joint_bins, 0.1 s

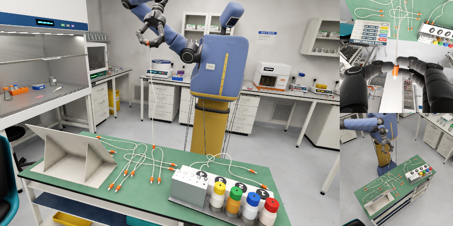R joints 154 51 -122 122 -78 15 62, 687 -330 676, 50 -4 -87, -4 100 -6, 6, tips 0 -17 158, 15 9 160, -15 14 160. Torso joints 910. Base. Camera 1572 50 718, -89 -25 -38, -29 95 6

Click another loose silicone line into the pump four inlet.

128 128 128 128 128 128 128 0 128 128 128 128 128 128 128 128 128 128 128 128 128
